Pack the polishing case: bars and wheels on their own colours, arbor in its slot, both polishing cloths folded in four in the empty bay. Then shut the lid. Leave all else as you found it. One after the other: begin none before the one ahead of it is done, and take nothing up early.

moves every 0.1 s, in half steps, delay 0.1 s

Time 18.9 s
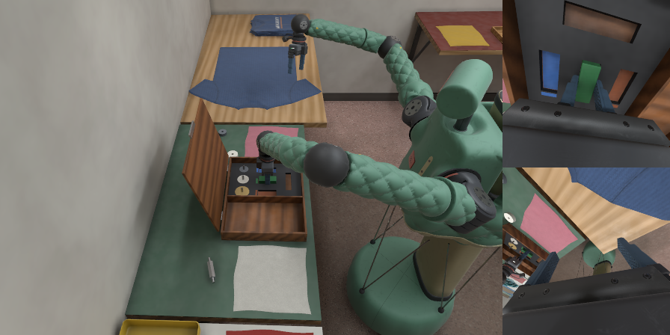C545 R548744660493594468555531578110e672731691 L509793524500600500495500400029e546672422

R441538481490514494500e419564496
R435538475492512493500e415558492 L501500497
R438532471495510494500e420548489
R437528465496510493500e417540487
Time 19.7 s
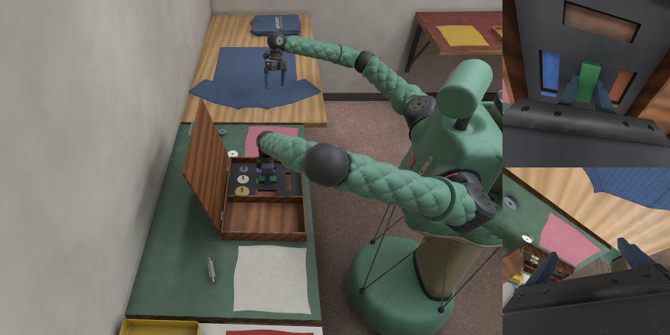C545 R521758649497592461570530565110e644748688 L509793524500600500495500400029e546671422

R428514447503510492500e409506472
R430512446505512493500e410504470
R427510441507512492500e406498465
R430508442507512492500e409492463
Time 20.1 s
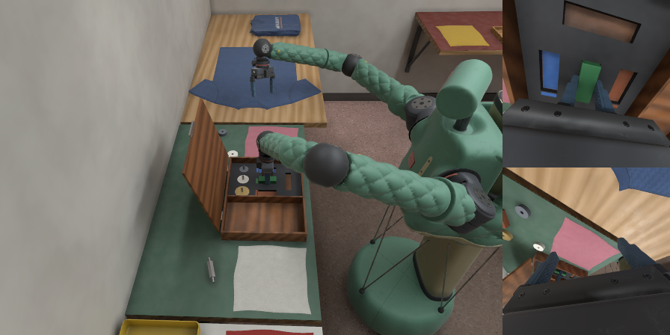C545 R506762638500593463576524560110e626749683 L509793524500600500495500400029e546671422

R430502439510512493500e410484461
R434500442510514493500e414482459
R437496443511514495500e415480456
R438492444512514496500e419474456
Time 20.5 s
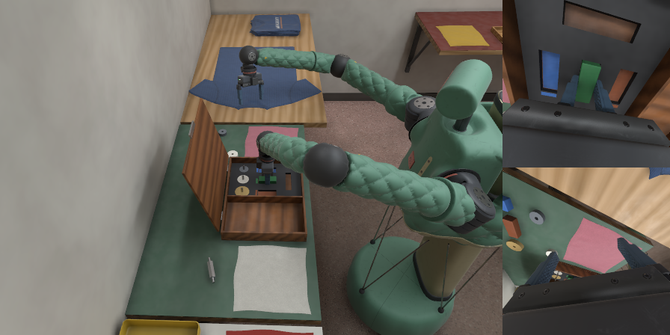C545 R492764627503595468583515554110e610745676 L509793524500600500495500400029e546671422

R443488446514512497500e420470454
R448486451514512497500e427470454
R451480453514512497500e435466457
R456484458515512499500e440468457 Le491516509
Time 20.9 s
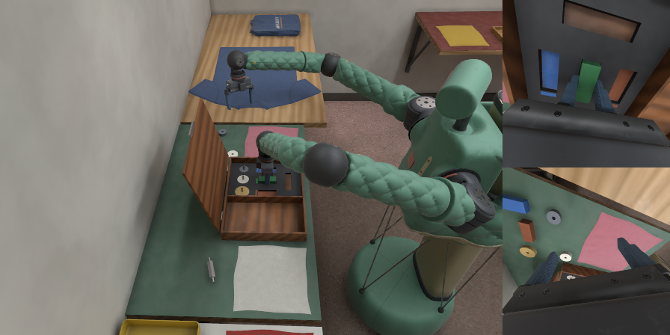C545 R479762616504597477587508548110e596738668 L509793524500600500495500400029e546671422

R461478459513512500500e444464457
R463478463513512500500e449470457
R467476467513510503500e452470459
R469478471513508503500e458470461
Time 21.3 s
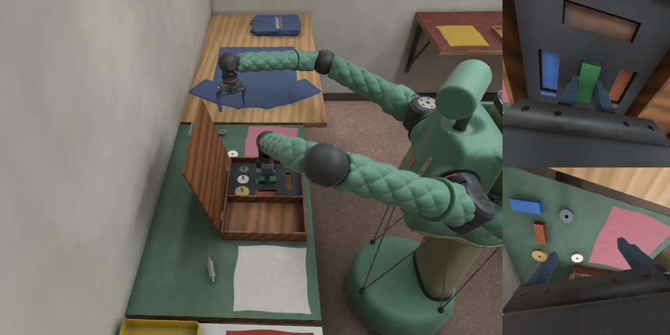C545 R470758607503599488592502540110e584729659 L509793524500600500495500400029e547671422

R474478475512508501500e463470463
R477480478510508502500e460476462
R481480481510508502500e470480468
R485478483508506503500e471480470
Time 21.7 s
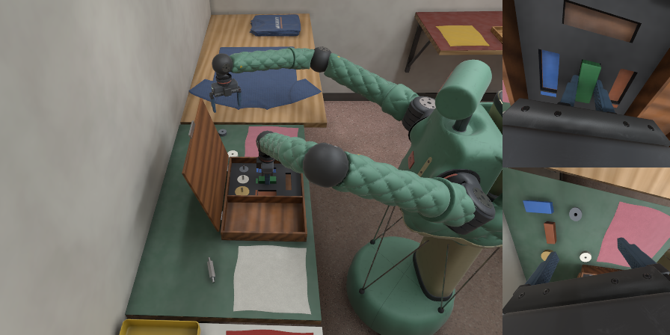C545 R464755603501600495594500535110e579722654 L509793524500600500495500400029e547671422

R487482484508506503500e475484473
R489486488505504502500e478488475
R494488492505504502500e480492479
R497490495
